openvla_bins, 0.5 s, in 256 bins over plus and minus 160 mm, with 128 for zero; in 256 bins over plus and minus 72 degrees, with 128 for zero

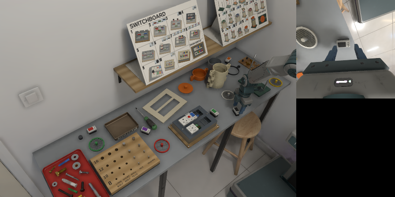R 529 56 1472, -1 68 74, 26 71 -65, 56. Base. Camera 1182, 0 -68 -74

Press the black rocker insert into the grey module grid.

129 127 132 128 128 129 129 128 128 128
